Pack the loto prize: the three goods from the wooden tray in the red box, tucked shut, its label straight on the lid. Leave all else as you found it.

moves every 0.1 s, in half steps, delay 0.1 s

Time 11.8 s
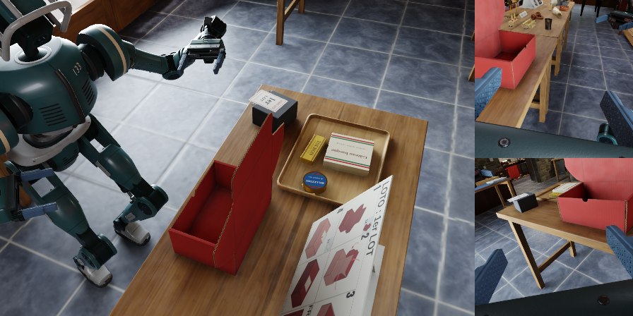C546 R379689410592512537537502407110e277728419 L463678517477518404404514526110e426720591

hold
B501501500
B502504499
B504507499
B505511498
B507515498
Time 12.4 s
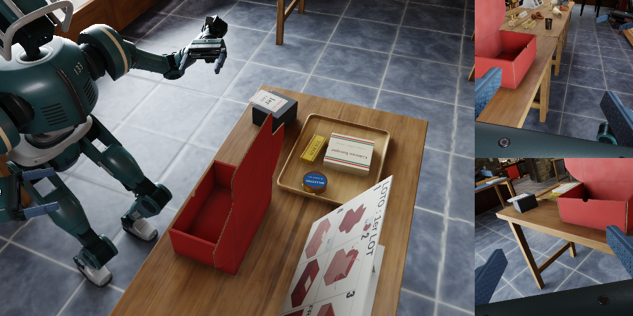C546 R381689411592512537537501407110e279728420 L465678517477518404405515526110e429720592

B510519497
B512523496
B513526495
B514528495
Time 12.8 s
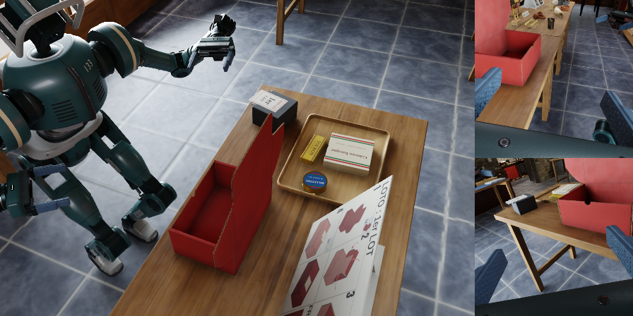C546 R388689415592512536536502407110e287728426 L473678520476518405405514527110e439720596

B516530495
B517533494
B518536494
B519537494
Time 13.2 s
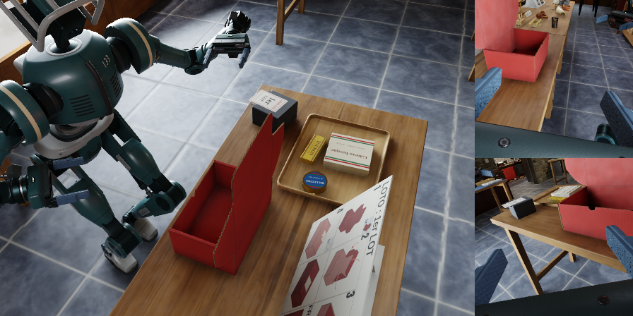C546 R400689421593512535535502406110e299728434 L486678525474518405405514528110e454720602

B520538494
B520539493
B520540493
B521541493
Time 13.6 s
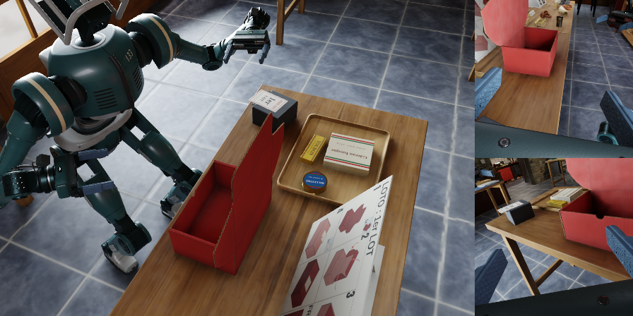C546 R414689429594512533533501406110e314728443 L502678531472518406406515530110e472720608

B521540493
B521540493
B520539493
B520538493
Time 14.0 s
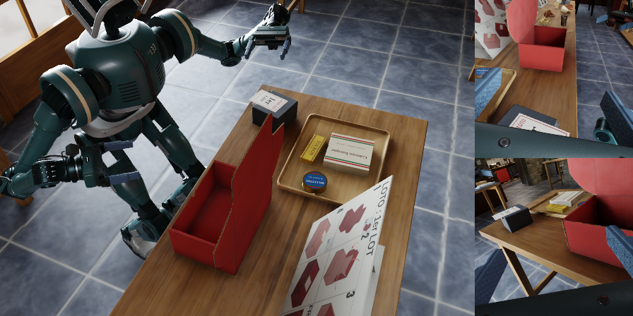C546 R429689436594512531531501405110e330728453 L520678537471518406406515532110e491720615

B519536494
B518535494
B516532495
B515530495
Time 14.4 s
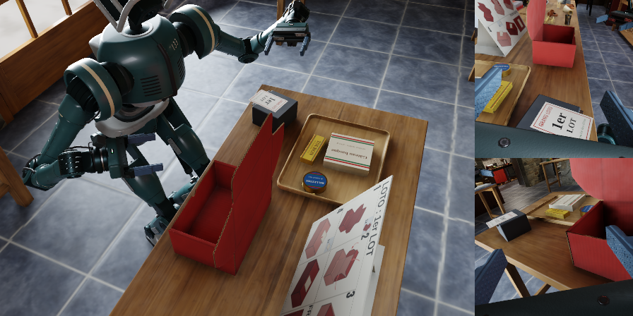C546 R443689443595512529529501404110e343728461 L535678541469518407407514534110e507720620

B514527495
B512524496
B510520497
B509517497
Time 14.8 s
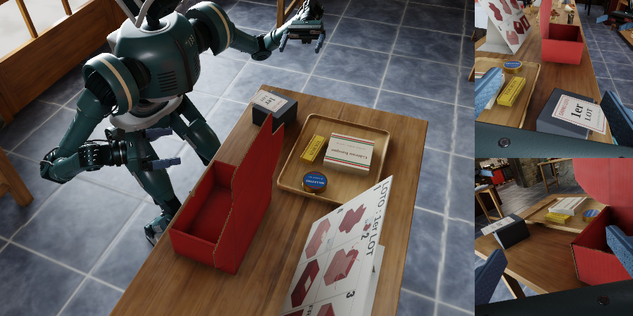C546 R453689447595512528528501404110e353728466 L546678545468518407407514535110e518720623

B507514497
B505510498
B503506499
hold
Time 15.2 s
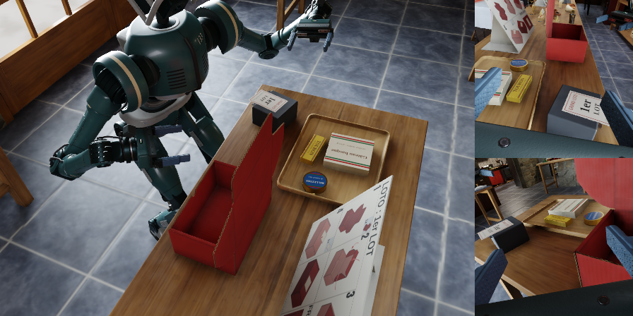C546 R458689449595512528528501404110e357728468 L552678546467518407408514536110e524720624

hold
hold
hold
B498502495
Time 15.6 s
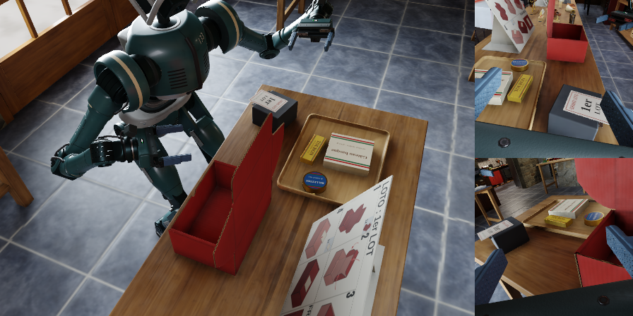C546 R458689449595512528528501404110e357728468 L552678546467518407408515536110e524720624

B494505487
B489509477
B485513469
B482516461
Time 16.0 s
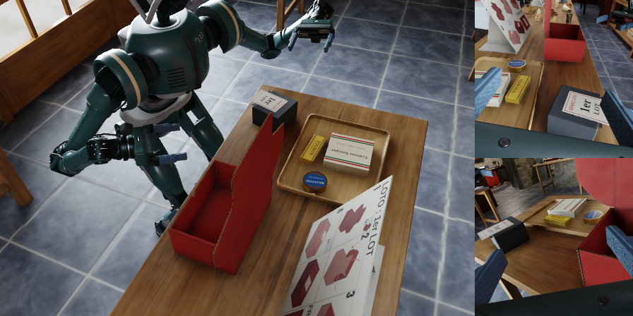C546 R453689452597512523523502403110e352728478 L551678545463518409409514540110e527720624

B478519453
B475522445
B472525438
B469528432
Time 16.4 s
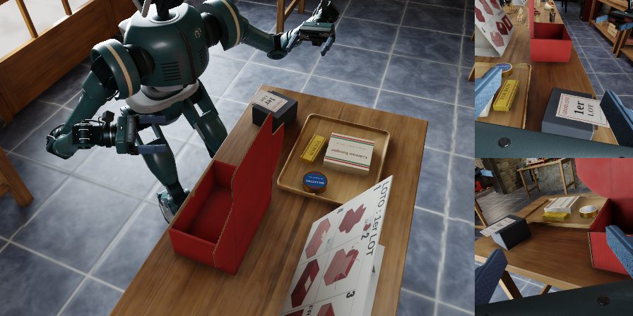C546 R438689462599512509509502400110e341728504 L548678540450518415416514552110e536720622

B467530427
B465532423
B464533420
B462534417
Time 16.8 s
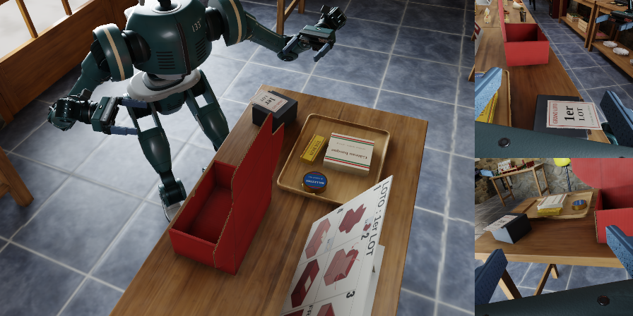C546 R418689482599512488487502401110e332728545 L542678534433518428429514569110e549720617

B462535415
B461536414
B462536414
B462536415
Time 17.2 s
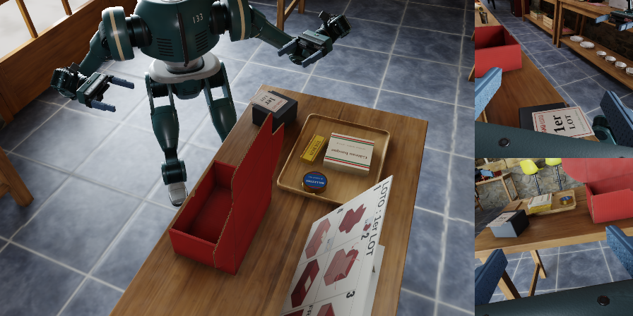C546 R401689509593512464464502407110e333728591 L534678529418518446448514584110e561720608

B463535417
B464533421
B466531424
B468528430
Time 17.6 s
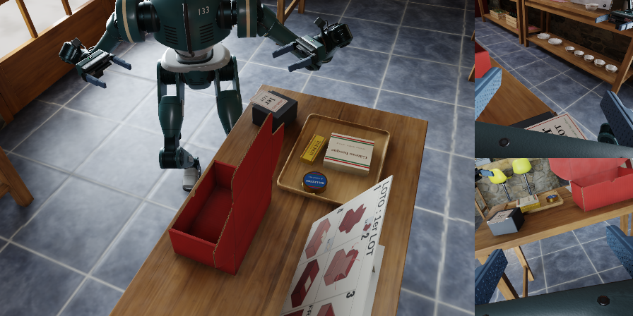C546 R392689539581512443443501418110e345728634 L526678527407518467470514594110e570720596

B471526436
B473524441
B476521448
B480517456
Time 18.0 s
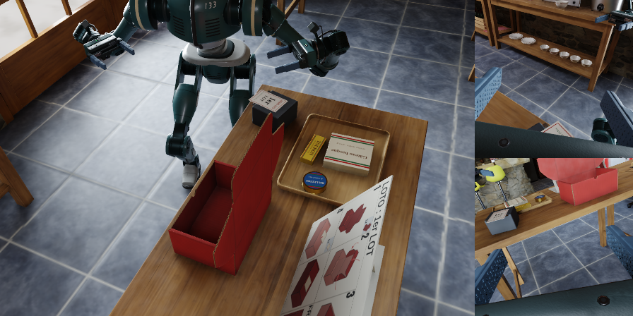C546 R389689562570512429429501430110e359728663 L519678526403518485487515598110e575720587

B484514465
B488510473
B491507482
B495503491
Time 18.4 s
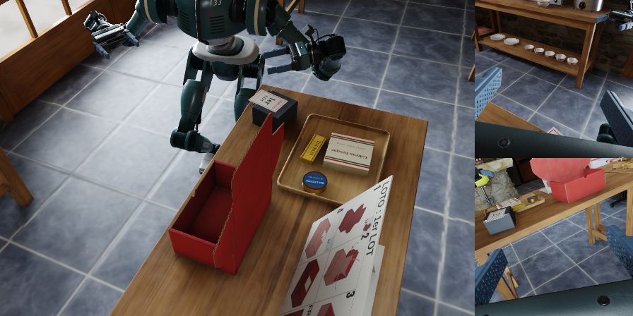C546 R390689574563512423422501437110e368728675 L516678526402518494497515599110e576720582

B497503497
B495506500
B488512499
B482518498
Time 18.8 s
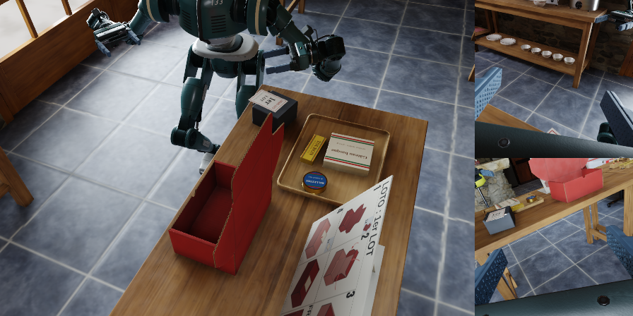C546 R391689576562512422422502438110e371728678 L517678526402518495498514599110e579720583

B476524497
B473528496
B469532496
B466535495
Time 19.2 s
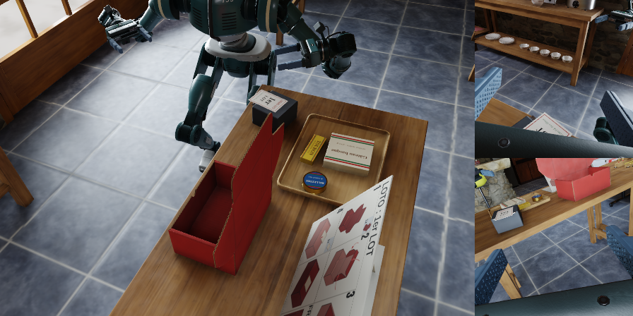C546 R403689583561512422421501438110e386728685 L529678533402518496499515599110e593720589

B464537495
B463538495
B464537496
B465536496
